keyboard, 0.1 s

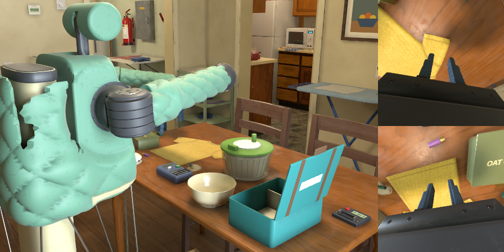R -161 594 1942, 0 100 0, -60 0 80, 32. L -52 595 2165, 0 100 0, 32 0 95, 32. Base. Camera 720, 0 28 96, 100 1 0

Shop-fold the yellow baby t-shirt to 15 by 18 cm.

R> a5 f13 w6 x3 L> a1 f11 w2
